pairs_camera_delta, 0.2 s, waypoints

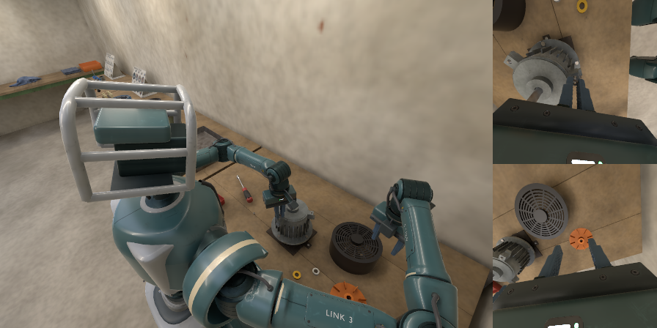R 405 230 650, 9 78 62, 51 50 -70, 50. L 127 190 847, 11 78 61, -97 21 -10, 9. Base. Camera 869, -10 -79 -61

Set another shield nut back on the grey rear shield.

R: position x=+0 y=+0 z=+0 | L: position x=+1 y=+6 z=+5 rotation rx=-0.1 ry=+0.0 rz=-0.2 grip=-9 | base forward=+0 left=+0 turn_left=+0.0
